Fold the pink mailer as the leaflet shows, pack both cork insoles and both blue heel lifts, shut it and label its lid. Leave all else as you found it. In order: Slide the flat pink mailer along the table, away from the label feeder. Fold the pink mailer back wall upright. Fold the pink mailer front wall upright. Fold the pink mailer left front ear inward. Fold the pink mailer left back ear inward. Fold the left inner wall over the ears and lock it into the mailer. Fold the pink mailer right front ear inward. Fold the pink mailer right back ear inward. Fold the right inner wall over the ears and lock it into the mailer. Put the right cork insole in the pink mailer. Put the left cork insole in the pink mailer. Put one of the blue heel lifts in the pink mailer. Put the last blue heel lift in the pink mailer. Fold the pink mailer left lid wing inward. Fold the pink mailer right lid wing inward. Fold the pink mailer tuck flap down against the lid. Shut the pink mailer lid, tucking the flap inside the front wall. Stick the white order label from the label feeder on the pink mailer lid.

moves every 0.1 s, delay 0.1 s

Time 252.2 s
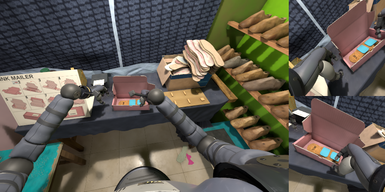C550 R498632351474597500497499600020t515522624i515571625m507543566r490540559l478540554e571622284 L443629354520598503481507402023t515480625i515426626m506457574r490460566l479461559e394607260 E490550

R534486501502496486500t500474501i500527501m500500506r500500503l501500504 L519502485494491493500t500497500i500504500
R535489501503495484500t500481500i500518500m500500506r500500502l501499504 L515502487495492494500i500505499
R532493500503495485500r500500502l501499504 L510502490496494496500t501491498i501512497m500499499r500499498l500499499
R527496501502495487500r500500502 L506501494498496497500t500499500i500501500m500499501r500499500l500499500
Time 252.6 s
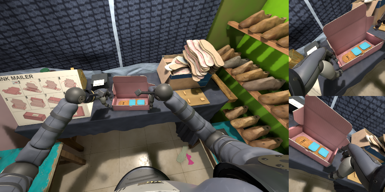C550 R513628352495600503491497600059t515496624i515598626m507543573r490540563l479539558e579618288 L450630348528596499493501400016t515475624i515432625m506457573r490460565l479461559e397611258 E490550

R522498505501496489500t500499500r500500502 L503501497r500500501
R518500510501497491500r500500502 Ll500500501
R516501514501497492500e511490508 Lt500502500
R516501516501497493500 L506503503
